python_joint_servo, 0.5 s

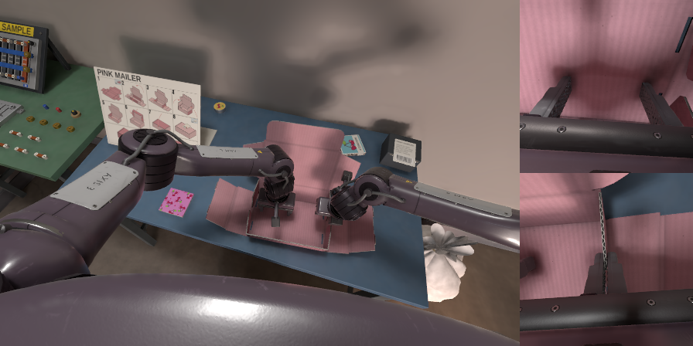R joints 56 47 -93 102 -53 -41 136, 440 -178 844, 29 -2 -96, -7 -100 0, 3. L joints 64 6 -106 66 -60 -19 145, 449 -6 795, 7 -1 -100, 6 100 0, 84. Torso joints 844. Base. Head 7 57. Camera 120 6 1542, 54 7 -84, 12 -99 0
right.servo_j([0.976, 0.816, -1.618, 1.774, -0.918, -0.713, 2.367])
right.gripper.move(0.003)
left.servo_j([1.115, 0.102, -1.846, 1.145, -1.048, -0.340, 2.536])
left.gripper.move(0.084)
torso.move(0.844)
base.move(0.000, 0.000, 0.000)
head.move(0.122, 1.000)

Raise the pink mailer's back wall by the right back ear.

right.servo_j([0.971, 0.819, -1.648, 1.776, -0.867, -0.726, 2.335])
right.gripper.move(0.000)
left.servo_j([1.098, 0.100, -1.856, 1.118, -1.026, -0.341, 2.531])
head.move(0.124, 1.000)
